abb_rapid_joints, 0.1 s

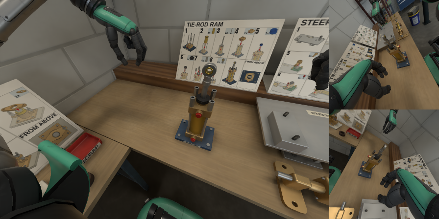R joints 121 67 -81 108 122 -80 -23, 441 -184 1122, 1 0 -100, 34 94 0, 26, tips 15 26 125, 24 67 125, 6 67 125, -10 40 66, -21 40 59. L joints 133 77 -95 101 127 -86 -38, 437 288 1123, 1 0 -100, -35 94 0, 28, tips 15 -25 124, 24 -69 125, 6 -68 125, -10 -40 66, -22 -39 59. Torso joints 205. Base. Head 24 36. Camera 154 36 1255, 63 33 -71, 40 -91 -7
T_ROB_R: MoveAbsJ [120.8,66.8,-80.8,107.7,122.2,-79.8,-23.2], vmax, fine, tool0;
T_ROB_R: g_MoveTo 26.4;
T_ROB_R: Set_thumb [14.7,25.8,124.7];
T_ROB_R: Set_index [23.8,67.1,125.4];
T_ROB_R: Set_middle [6.2,67.3,124.8];
T_ROB_R: Set_ring [-10.1,40.0,66.0];
T_ROB_R: Set_little [-21.1,39.5,59.1];
T_ROB_L: MoveAbsJ [133.2,77.1,-94.6,101.4,127.5,-86.4,-37.6], vmax, fine, tool0;
T_ROB_L: g_MoveTo 28.3;
T_ROB_L: Set_thumb [14.8,-25.1,124.4];
T_ROB_L: Set_index [23.7,-68.6,125.0];
T_ROB_L: Set_middle [6.2,-68.4,125.3];
T_ROB_L: Set_ring [-9.9,-40.0,65.9];
T_ROB_L: Set_little [-21.7,-39.5,59.1];
Set_torso [205.3];
Set_base [0.0,0.0,0.0];
Set_head [24.1,36.1];

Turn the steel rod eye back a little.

Stop;
